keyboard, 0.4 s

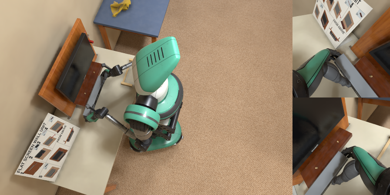R -372 1417 696, -62 64 -46, -18 45 88, 95, tips 15 -7 124, 21 103 125, 4 102 125, -12 100 122, -28 101 104. L -444 1422 442, -33 67 67, 61 -39 69, 96, tips 15 7 124, 21 -105 124, 4 -104 125, -12 -101 122, -27 -100 105. Base. Camera 2302, -2 93 36, 100 2 0

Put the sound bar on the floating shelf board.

R> a8 r2 w91 x15 index 0 -1 1 middle 0 -1 1 ring 0 1 -1 L> a10 f1 w90 x16 index -1 2 1 middle 0 1 0
